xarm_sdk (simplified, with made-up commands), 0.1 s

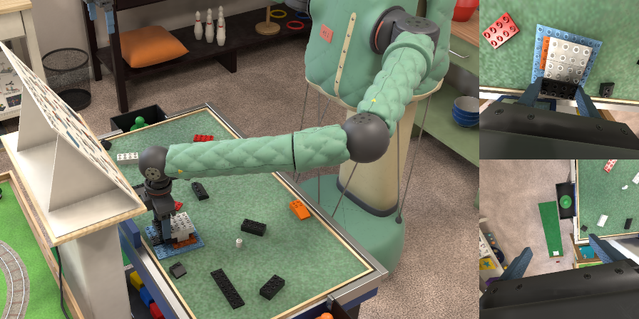R 774 -411 370, 0 0 -100, 0 100 0, 110. L 945 196 69, 0 0 -100, 21 98 0, 62. Base. Camera 1488 1255 1198, -48 -63 -61, -80 60 1
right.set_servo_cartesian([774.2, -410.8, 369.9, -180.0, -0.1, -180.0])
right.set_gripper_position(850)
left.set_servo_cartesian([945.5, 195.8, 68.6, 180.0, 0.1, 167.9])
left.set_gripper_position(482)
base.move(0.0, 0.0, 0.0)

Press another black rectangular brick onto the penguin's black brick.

left.set_servo_cartesian([945.7, 195.6, 68.8, 180.0, 0.1, 167.9])
left.set_gripper_position(407)
base.move(-0.1, 0.0, 0.0)
